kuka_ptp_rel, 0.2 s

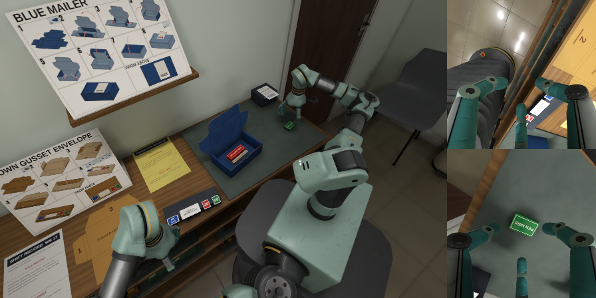R joints 115 95 -101 107 -136 131 70, 311 -557 86, 0 0 -100, 26 96 0, 76, tips 0 -46 147, 40 23 147, -40 23 146. L joints 108 64 -77 129 -116 136 54, 333 296 182, 0 0 -100, 82 58 0, 51, tips 0 34 146, 29 -17 146, -29 -17 146. Torso joints 286. Base. Camera 59 309 862, 42 -48 -77, -80 -59 -6

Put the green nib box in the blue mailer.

R: PTP_REL {A1 -0.58, A2 0.49, A3 -1.12, A4 0.01, A5 1.11, A6 -2.62, A7 -0.80}
R: GRIP(74.5)
R: SET_index({index_x -1.3, index_y -1.1, index_z 0.0})
L: GRIP(51.6)
